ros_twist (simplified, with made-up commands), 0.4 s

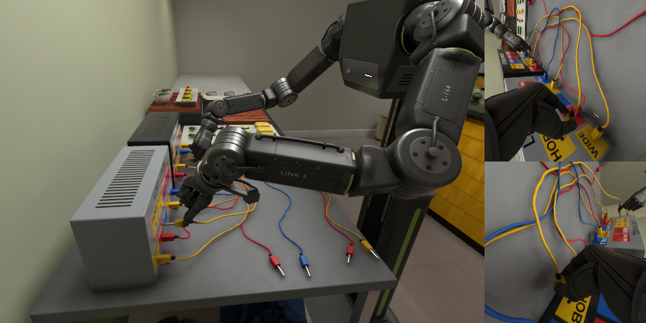R 607 -170 40, 57 -15 -81, -2 98 -19, 3, tips 13 28 104, 13 49 106, 6 38 52, -9 36 47, -18 35 43. L 602 280 108, 57 24 -79, -1 96 28, 2, tips 14 -29 104, 13 -50 105, 5 -37 53, -8 -36 47, -18 -35 43. Base. Camera 542 731 460, -11 -89 -44, -99 11 2

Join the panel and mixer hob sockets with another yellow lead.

right_twist: {linear: {x: 0.022, y: -0.001, z: 0.004}, angular: {x: 0.00, y: 0.02, z: 0.06}}
right_gripper: {position: 0.000}
right_thumb: {thumb_x: 0.000, thumb_y: 0.000, thumb_z: 0.000}
right_index: {index_x: 0.000, index_y: 0.000, index_z: 0.000}
right_middle: {middle_x: 0.000, middle_y: 0.000, middle_z: 0.000}
right_ring: {ring_x: 0.000, ring_y: 0.000, ring_z: 0.000}
right_little: {little_x: 0.000, little_y: 0.000, little_z: 0.000}
left_twist: {linear: {x: 0.022, y: 0.001, z: 0.002}, angular: {x: 0.00, y: -0.06, z: 0.00}}
left_gripper: {position: 0.000}
left_thumb: {thumb_x: 0.000, thumb_y: 0.000, thumb_z: 0.000}
left_index: {index_x: 0.000, index_y: 0.000, index_z: 0.000}
left_middle: {middle_x: 0.000, middle_y: 0.000, middle_z: 0.000}
left_ring: {ring_x: 0.000, ring_y: 0.000, ring_z: 0.000}
left_little: {little_x: 0.000, little_y: 0.000, little_z: 0.000}
cmd_vel: {linear: {x: 0.000, y: 0.000}, angular: {z: 0.000}}
